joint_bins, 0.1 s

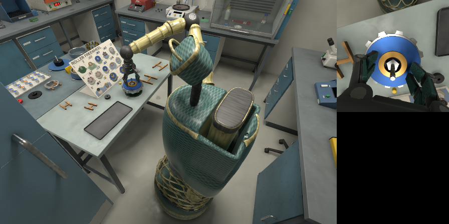R joints 136 38 55 118 -60 -73 86, 617 -119 97, 1 0 -100, 37 93 0, 80. Torso joints 464. Base. Camera -163 536 837, 38 -56 -74, -82 -57 2

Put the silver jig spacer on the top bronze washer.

131 129 129 124 132 123 127 181 128 128 128 128
